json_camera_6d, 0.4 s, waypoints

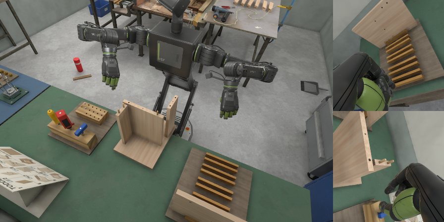R -266 -124 911, -30 69 66, 37 72 -59, 7, tips 15 31 124, 16 63 125, 7 44 74, -10 40 66, -22 39 59. L 267 23 894, 4 65 76, 17 -76 63, 0, tips 21 -44 81, 18 -47 124, 6 -43 74, -9 -40 66, -22 -39 60. Base. Camera 1778, 6 -64 -77
{"right": {"position": [-0.266, -0.124, 0.911], "rotation": [0.881, -0.065, 0.469, 0.367, 0.719, -0.590], "gripper": 0.007, "thumb": [0.015, 0.031, 0.124], "index": [0.016, 0.063, 0.125], "middle": [0.007, 0.044, 0.074], "ring": [-0.010, 0.040, 0.066], "little": [-0.022, 0.039, 0.059]}, "left": {"position": [0.267, 0.023, 0.894], "rotation": [-0.985, -0.100, 0.141, 0.167, -0.755, 0.634], "gripper": 0.000, "thumb": [0.021, -0.044, 0.081], "index": [0.018, -0.047, 0.124], "middle": [0.006, -0.043, 0.074], "ring": [-0.009, -0.040, 0.066], "little": [-0.022, -0.039, 0.060]}, "base": [0.000, 0.000, 0.000]}

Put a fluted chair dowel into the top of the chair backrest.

{"right": {"position": [-0.365, -0.100, 1.013], "rotation": [0.881, -0.065, 0.469, 0.366, 0.722, -0.588], "gripper": 0.007, "thumb": [0.015, 0.031, 0.124], "index": [0.016, 0.062, 0.126], "middle": [0.007, 0.044, 0.074], "ring": [-0.010, 0.040, 0.066], "little": [-0.021, 0.039, 0.059]}, "left": {"position": [0.267, 0.023, 0.894], "rotation": [-0.985, -0.099, 0.141, 0.167, -0.755, 0.634], "gripper": 0.000, "thumb": [0.021, -0.044, 0.081], "index": [0.018, -0.048, 0.125], "middle": [0.007, -0.044, 0.074], "ring": [-0.009, -0.040, 0.066], "little": [-0.022, -0.039, 0.060]}, "base": [0.000, 0.000, 0.000]}
